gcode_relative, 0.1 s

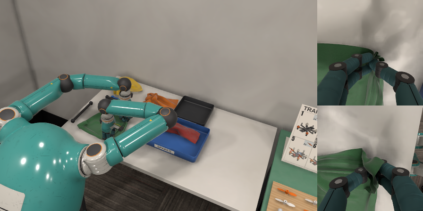R 370 -115 28, 11 0 -99, -99 1 -11, 0, tips 0 -2 146, 12 1 146, -12 4 148. L 541 -103 22, 0 0 -100, 1 -100 0, 0, tips 0 6 145, 12 -4 147, -12 -3 146. Base. Camera -546 -745 1163, 71 29 -64, 42 -91 5

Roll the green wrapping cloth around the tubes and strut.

T1 G91 G1 X0.7 Y1.1 Z3.5 A0.0 B0.0 C0.0 S0.4
T2 G91 G1 X0.6 Y1.1 Z3.5 A0.1 B-0.4 C0.1 S0.5
